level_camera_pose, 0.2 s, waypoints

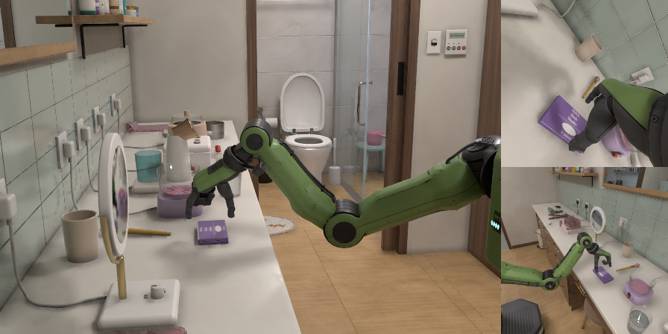R -102 425 1259, -5 95 31, -99 -1 -11, 57, tips 15 -2 125, 15 96 125, 6 43 75, -10 40 66. Camera 482, 0 24 97, 100 2 0
R474606565495595531401499489057t500500500i500500500m500500500r500500500

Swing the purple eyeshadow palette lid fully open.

R475610565496595531401499489057
